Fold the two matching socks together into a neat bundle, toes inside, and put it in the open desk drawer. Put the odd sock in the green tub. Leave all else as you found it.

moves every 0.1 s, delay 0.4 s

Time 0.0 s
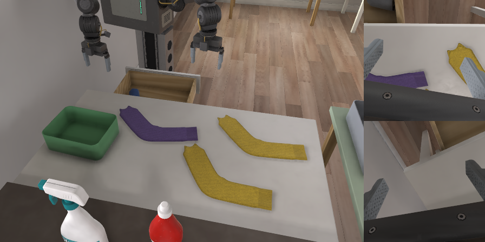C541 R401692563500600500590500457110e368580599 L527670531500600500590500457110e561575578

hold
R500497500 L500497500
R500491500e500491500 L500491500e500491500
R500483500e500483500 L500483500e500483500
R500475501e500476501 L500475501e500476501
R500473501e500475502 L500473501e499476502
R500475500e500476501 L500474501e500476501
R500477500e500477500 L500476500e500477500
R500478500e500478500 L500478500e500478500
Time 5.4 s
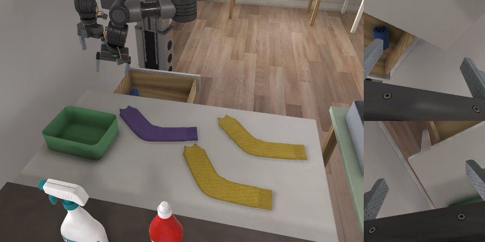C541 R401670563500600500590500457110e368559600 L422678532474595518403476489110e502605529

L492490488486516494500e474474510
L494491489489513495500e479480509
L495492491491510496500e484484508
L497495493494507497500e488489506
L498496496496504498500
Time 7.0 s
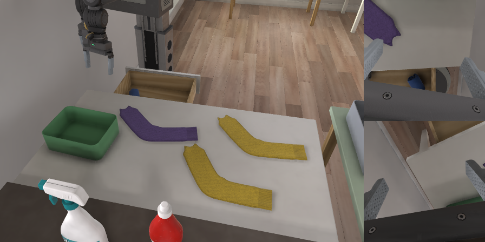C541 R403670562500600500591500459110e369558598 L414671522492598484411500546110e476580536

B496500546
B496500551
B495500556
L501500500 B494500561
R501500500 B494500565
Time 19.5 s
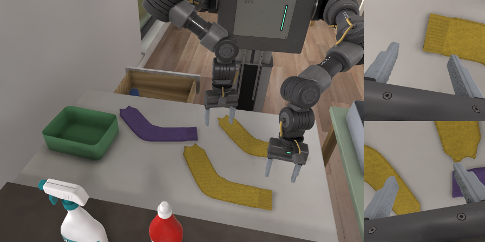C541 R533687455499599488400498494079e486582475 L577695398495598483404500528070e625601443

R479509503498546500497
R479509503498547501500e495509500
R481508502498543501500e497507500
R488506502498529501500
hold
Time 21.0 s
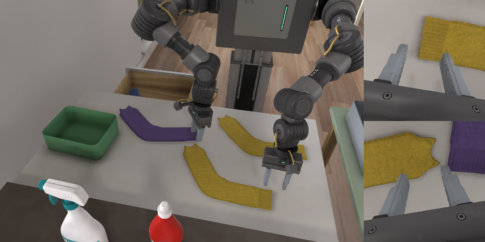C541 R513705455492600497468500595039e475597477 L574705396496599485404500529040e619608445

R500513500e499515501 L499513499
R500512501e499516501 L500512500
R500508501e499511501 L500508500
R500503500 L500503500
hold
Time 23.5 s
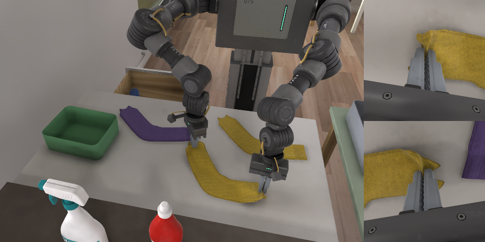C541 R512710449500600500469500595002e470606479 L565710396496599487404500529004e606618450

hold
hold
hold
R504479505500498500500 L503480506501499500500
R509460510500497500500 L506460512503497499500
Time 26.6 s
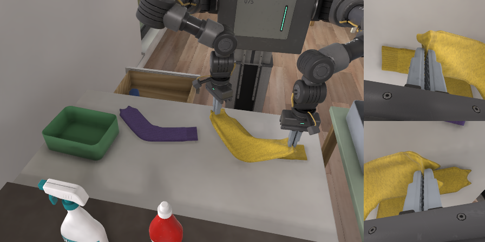C541 R533685469500600500456500590002e479588476 L592685425500600500401500516004e646592442

R523523532e527518486 L524524531
R521526531 L523526530
R518528529 L520528528501499500500
R516531527 L519531525
R514532523 L517532521
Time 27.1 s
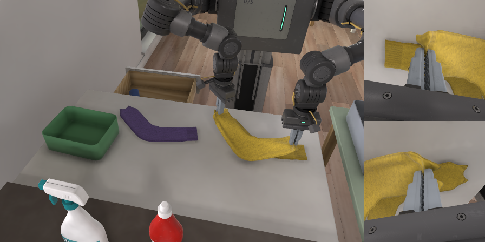C541 R538691477500600500456500590002e485593473 L598691433500600499401500516004e652596442

R512535520 L516535517
R509535516 L512535513
R505530510 L507531508
R501523506500500500534 L504524504499500500533
R497512506 L506512500
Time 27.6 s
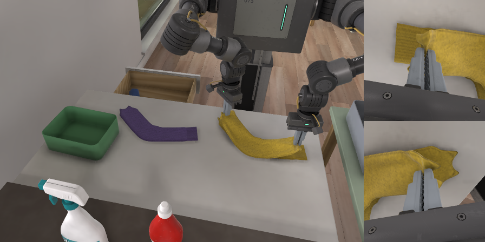C541 R548705491500600500456500590002e500607467 L608705446500600500401500515004e661607442

R494504510500500500540e500503500 L511503498500500500540
R493498512500500500529 L514498497500500500539e513495502
R494494512 L513494498e513492502
R497480507 L508479498e511482501
R499467503499500501500 L503464496e508471500
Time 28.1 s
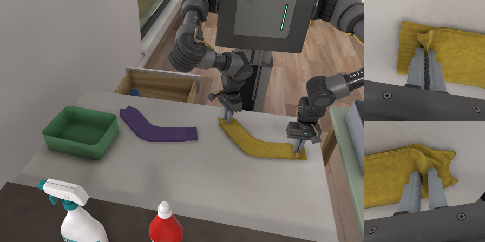C541 R550719496500600500456500590019e504622468 L613719449500600500401500515009e664617443

R500466500498500504500 L499456489
R500474500497500507500 L499456482
R501481499496500508503 L499458478
R500483498496500508500e541471501 L500461478501500500503
R500489498497500506500 L499475485
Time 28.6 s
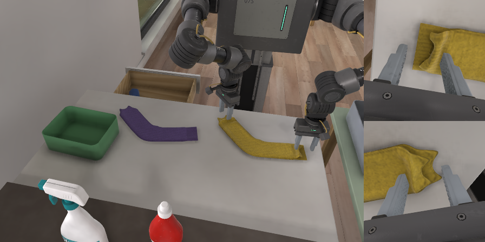C541 R548712500500600500456500590048e506615467 L617711448500600500401500515048e669610443

L499490494500500500500
L499499500
R499500500
hold
hold
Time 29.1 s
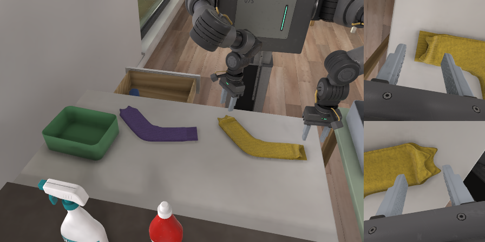C541 R548701499488599494456500590051e522601466 L617692438500600500401500515051e671596445

hold
hold
R500511499501499496497
R501522498501499492494
R501529498501500490500
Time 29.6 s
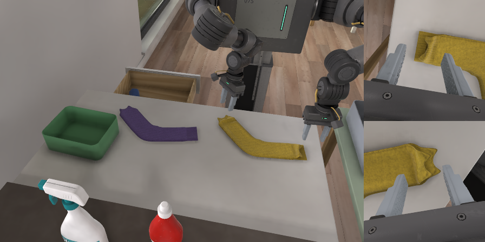C541 R548701499487599494456500590051e523600466 L617692438500600500401500515051e671596445

R501529498500500491500
R501525498500500493500 L500500500
R501522499500500495500
R500519500
R500516500500500499484
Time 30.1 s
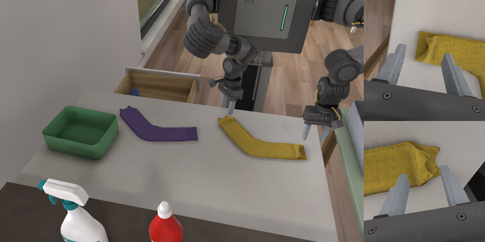C541 R548708499495600495456503590045e514609466 L617692438500600500401500515051e671596445

R501509498499500499500
R502503496498500499470
R504502494497500499500
R504501493497500499490
R504502492497500499493
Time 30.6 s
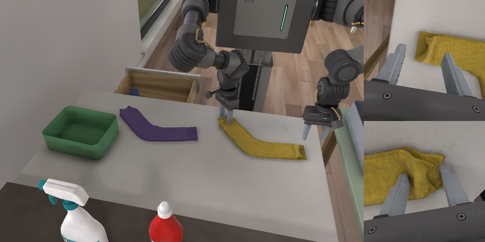C541 R548719498503600495456506590045e504622468 L617692438500600500401500515051e671596445

R504502491498500499493
R503502494499500499500
hold
R501501498
R501497498501500500500
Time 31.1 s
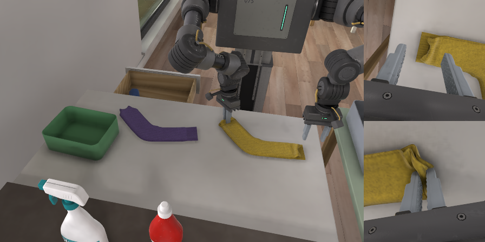C541 R550720496504599490456511589008e504622468 L617692438500600500401500515051e671596445

R502485497506500503490
R502473496510500506500e507464494
R502476497509500505500e507468496
R501489499
hold
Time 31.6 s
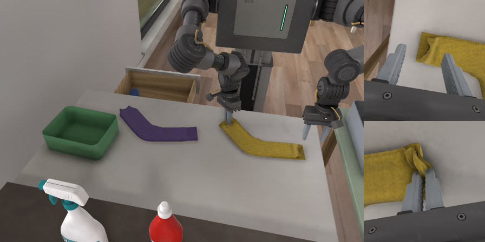C541 R551719494505599490456511589006e503622468 L617692438500600500401500515051e671596445

hold
hold
hold
R508485485499495499500
R516472470497489498500
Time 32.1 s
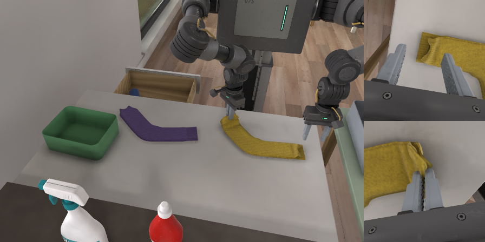C541 R551711493500600500456500590005e505612466 L617692438500600500401500515051e671596445

R522469458496485497500
R524478457496484496500
R529488457495483495500
R532499461495483495500
R535510466495484496500e521509498
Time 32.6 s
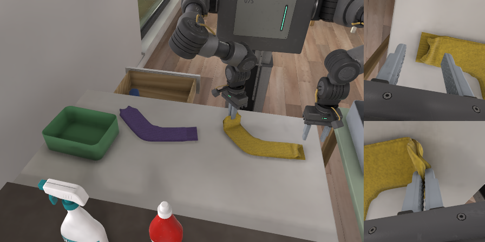C541 R554706487502600498450502586005e505606466 L617692438500600500401500515051e671596445

R534518472495486497500e523514498 Le499498500
R531525478496489497500e522520497
R525528483497492497500
R515531490
R508526494499498499519
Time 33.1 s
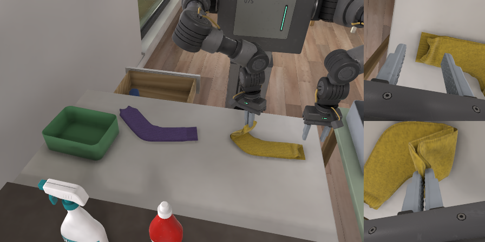C541 R568702467510599493428512569005e509603466 L617692438500600500401500515051e671596445

R506515496499499500500
R509504495499499500539
R510498494
R510494494
R505479496
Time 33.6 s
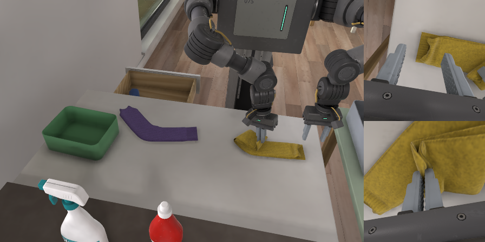C541 R579715459514599490421517559005e517614466 L617692438500600500401500515051e671595445

R498464500500501500508
R486457509501500502500
R476461518503500503508e482465501
R468466524504500505500e478466502
R465472525504500505500e480470504
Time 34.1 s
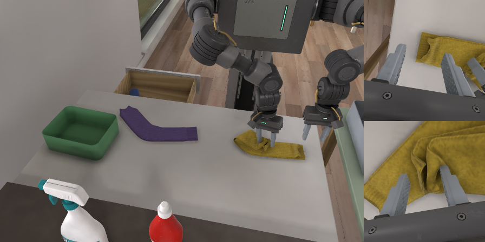C541 R583713456514599490420517558044e521613466 L617692438500600500401500515051e671596445

R475483517503500504500e486482503
R490494508
hold
hold
hold
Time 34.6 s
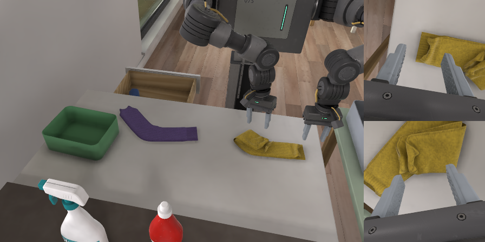C541 R572694464509599493420511559060e512596466 L617692438500600500401500515051e671595445

R478496503500498501503 L497519509500500501497
R456493506500497501505 L495537518500500503494
R443491507501496501500 L494549525501500503500
R443491508501496501503 L493547523500500504500
R444490508501496501500e448487518 L495541519500500503500
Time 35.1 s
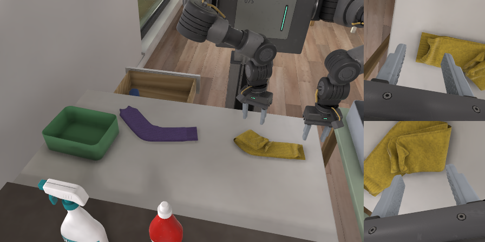C541 R569693466507600495420509559060e511595467 L617692438500600500401500515051e671595445

R446490508501496502500e451487520 L498532513500500502500
R446490508501496502500e450488524 L500524507
R444491508501496502505e451491527 L499519503500500501484
R444492508501496501500e452493531 L497510500500500502500
R444491507501496502500 L495503500500500502470
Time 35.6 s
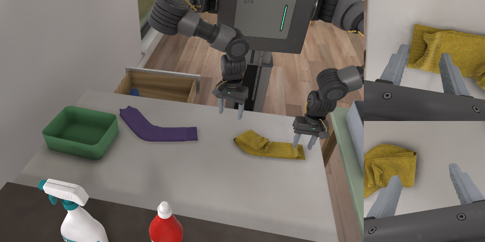C541 R544689470506600496416507554068e487590473 L614712448495600501401495515045e671613444

R445491508501496502500 L495501501501500502500
R445490509501496502505 L493501502501500503478
R446491510501496502500 L491502502
R446490511501496502504e463495544 L491502502500500503500
R446491513502496502500e466496545 L493502501
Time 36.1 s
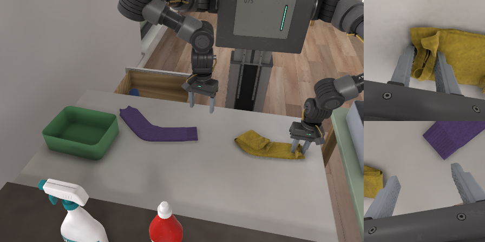C541 R517684474503600498412504548073e462585487 L613720450492600501401492515022e671619444

R447490515502495501504e470497547
R448490518502495501500 L499500500
R449490520502495500504 L500497501500500499500
R449491523503495500500 L497485501500500493500e478483493
R451491526503494500505 L495473501499500488500e462470489
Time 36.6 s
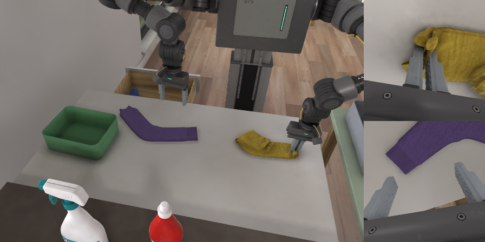C541 R489679480501600499409501541082e442583509 L609720450488599501402488515006e671620445

R452491529503494499500 L495475500498500489500e468475491
R453492531503494499505 Le484492497
R454490531503494500500e492504544
R460490527503494501500e497493535
R475494516e500492520
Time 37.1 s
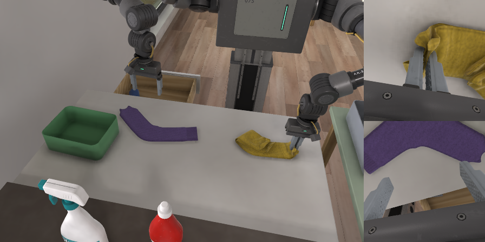C541 R464674491501600504405500533095e430586535 L608714450495600501401495515006e663614442

hold
R497500501501500500500
hold
L501500500
hold
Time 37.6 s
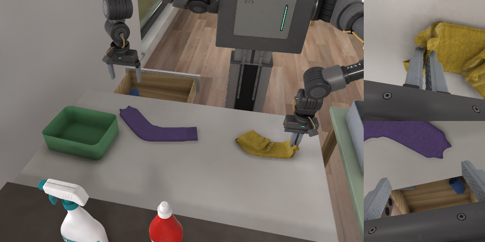C541 R444670504502600508403500524100e426588555 L608712451500600500401500515006e660612442

R501500500
hold
R506501495500501501496 L492494501500502500500
R520504486499503501500 L477481503500506500500
R532506478498504501492 L463472505500510500500
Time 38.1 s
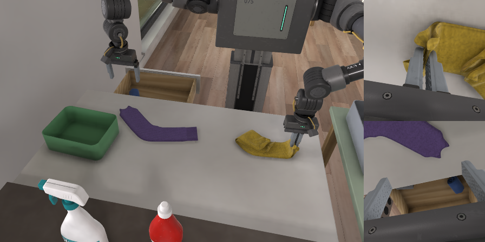C541 R443670505502600508403500524100e426588555 L608712451500600500401500515006e660612442

R537508475497505500500e508491465 L455473507500513499500e454478497
R538508474497505500496e509493463 L451481509501514499500e450484500
R539508475497505500500e510498461 L450491513500515500500e450492503
R539508477497505500496e512502461 L454502518500515500500
R540508479497505500500 L459511521500514501500
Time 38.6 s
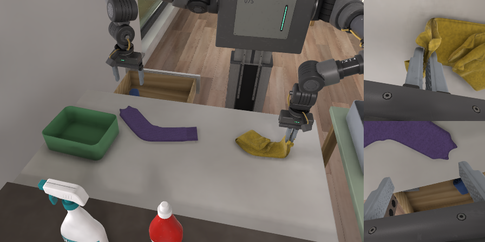C541 R450672500501600507404499527092e427584548 L600705452500600499402500522006e653608441

R541509484497505500496 L465518521500512500500
R541510488497505501500 L471523518500509501500
R541511492498505501496 L479526513500506500500
R543513496499506500500 L488526508
R544513501499506499495 L493519504500502500518
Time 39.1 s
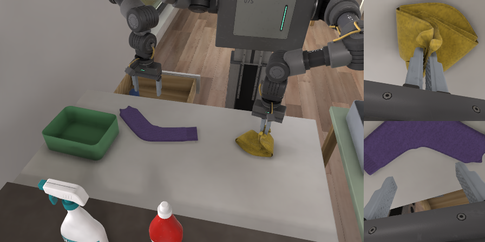C541 R469676488501600503406500535084e433583529 L577702459501600500411501545006e628605442

R544514506500506499500 L493509504500501501500
R545515510500506500496 L491501506500501501533
R546516514500506500500 L490497507
R546517516500506500495 L492490506
R546517517500507500500 L496476503
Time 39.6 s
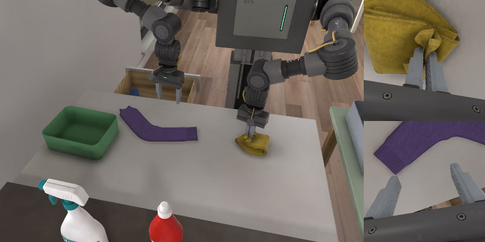C541 R490682484500600500410500544071e443583509 L567714465501600500416501554011e616615446

R546517517500507499496e554514459 L502466499498500501506
R547517518500506499500 L511463494495500503500
R539514515500505500500 L518466492492500505510
R522507509500503500500 L524467488490500507500e527469494
L521473489490500506500e523472496
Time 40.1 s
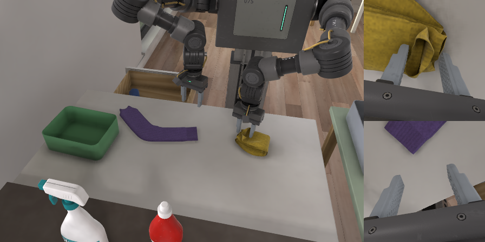C541 R513690490499600500416499553062e462589487 L563710468500600500416500554044e613613447

R499500501 L512485494e514484498
Le505498499
hold
hold
hold
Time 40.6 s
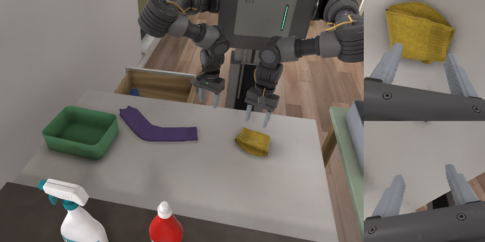C541 R528695496500600500419500559058e481594474 L572693463491599487416500554060e623598444

hold
hold
hold
hold
hold
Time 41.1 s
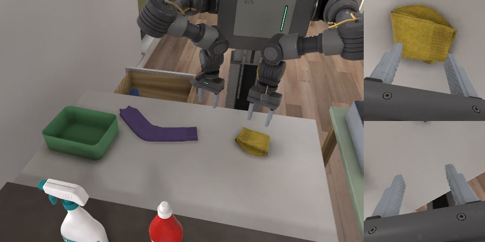C541 R528696496500600500419500559058e481594475 L573692463491599486416500554060e624598444

R516504487499500499500 L520498494500499500497
R531508475499500498500 L539497488500497500496
R542511468499500498500 L551496483
R544511467498500498503 L552496483500497500500
R542511467498500498500e530510490 L551495483500497500500
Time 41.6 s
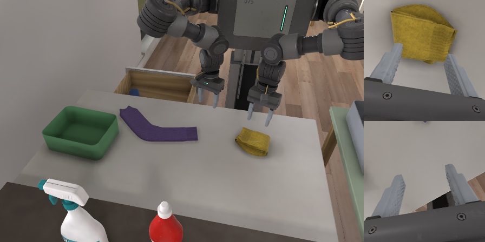C541 R528696496500600500419500559058e481594475 L573693463491599486416500554060e624598444

R539510468498500497500e529509492 L548495484500497500496e557494504
R539512469498500497500e529511494 L548496485500497500500e558494507
R538515470497500497500e529516494 L549496484500497500500
R533524475e525522494 L550497484500497500500
R525530481e520526496 L550495483500497499496
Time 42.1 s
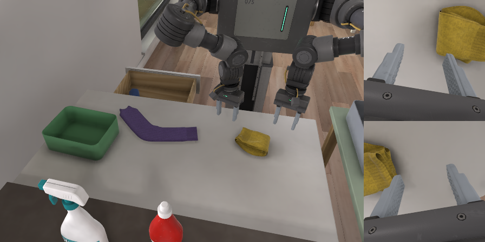C541 R548701480503600498420504559061e493599469 L597690455491598485413500550052e649596441

R513528489e513522498 L549494483499497499500
R504525496 L545498486
R500517499 L529497491500498500500
R500514501500500500485
R501508499
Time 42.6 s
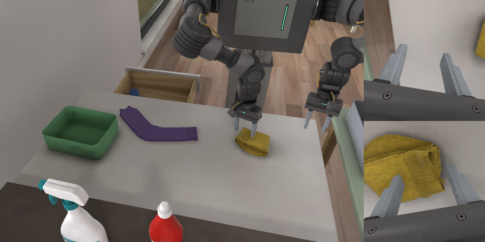C541 R564712467506600495420508559061e507607466 L622688446492598485411500546048e679594447

R502504498501500501471
R503504497502500503500 L499500500
R505504497503500504490
R506504496503500504490
R507505495503500503490
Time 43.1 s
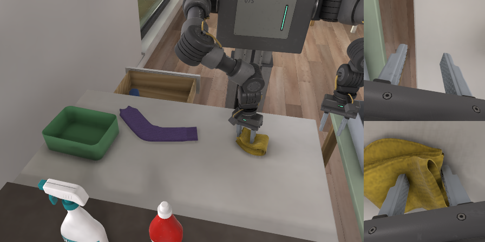C541 R565718466507600495420509559040e509614466 L632687443492598484410500544048e693595454

R508505494503500503490
R508505495502500503492 L500500499
R506505496501500502493
R503505498501500501495
R501504499501500500495
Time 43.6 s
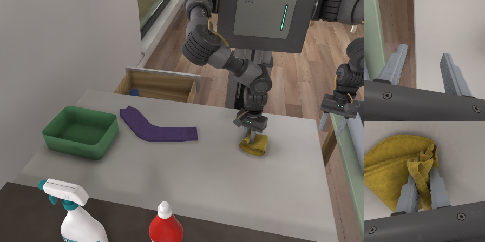C541 R568718463503600498420503559014e515614466 L632687443492598484410500544048e692595454

R500500500501500500495
R501484499
R502465499
R502452499
R501449500e498458502
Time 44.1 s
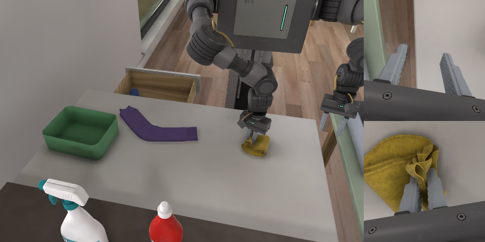C541 R570718462500600500419501559010e519614466 L632687443492598484410500544048e692595454

R501450500
R501453499
R501469499
R500487500
hold
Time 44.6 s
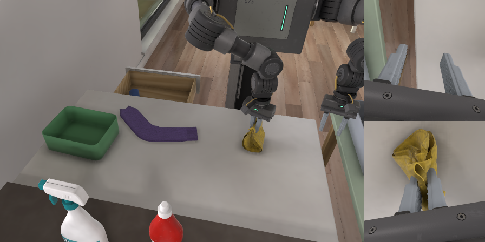C541 R570699462500600500419500559010e517601466 L632688443492598484410500543048e693595454

hold
hold
hold
hold
hold
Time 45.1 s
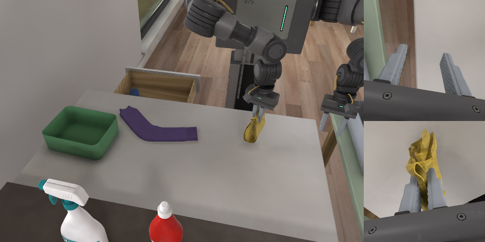C541 R571688461500600500419500559010e516591467 L632687443492598484410500543048e693595454

hold
B500500499
R500500500 B500500494
B500500487
B500500478
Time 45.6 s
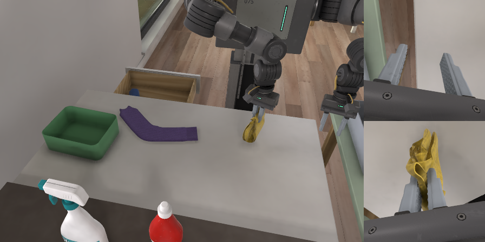C541 R571688461500600500419500559010e516591467 L632687443492598484410500544048e693595454

B500500470
L498500500 B500500462
B500500456
R499500501 L499500500500501500500 B500500449
B500500443
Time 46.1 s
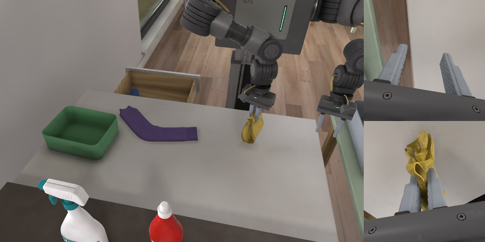C541 R566688462500600500422500563010e513591469 L627688441492598485412500547048e689595450

R499500501500501500500 L499499500 B500500437
B500500432
B500500427
R499500500 B500500422
B500500418
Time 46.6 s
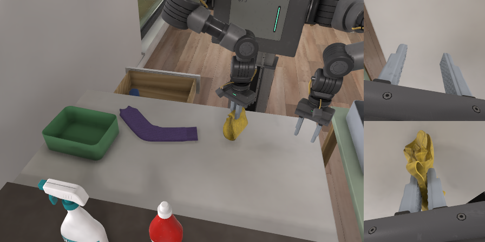C541 R548689467500600500434500575010e498591482 L604688436489598487422500563048e669595435

L499500501 B500500416
B500500413
R500499501 B500500411
B500500412
B500500410
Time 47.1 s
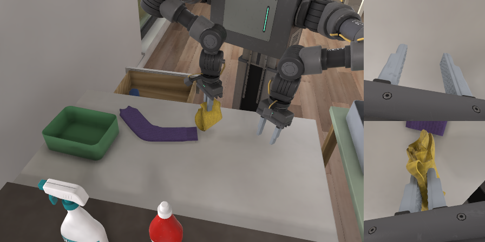C541 R523689481500600500457500590010e480591508 L569687436486598490442500581048e632595418

B500500412
B500500411
B500500412
B500500415
B500500421
